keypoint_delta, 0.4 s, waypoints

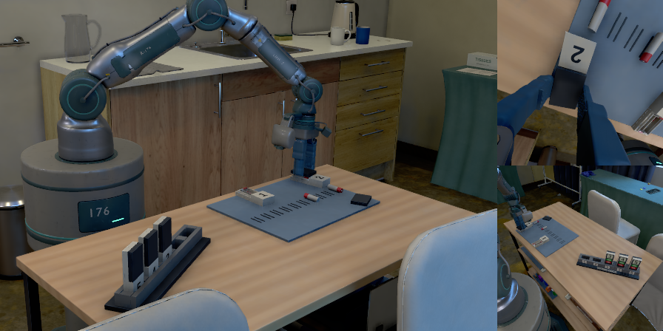R 170 653 1897, -5 100 -8, -59 -9 -81, 45. Base. Camera 697, 1 32 95, 100 -2 0

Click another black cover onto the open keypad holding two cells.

R499514501497500494504501504 B500500500
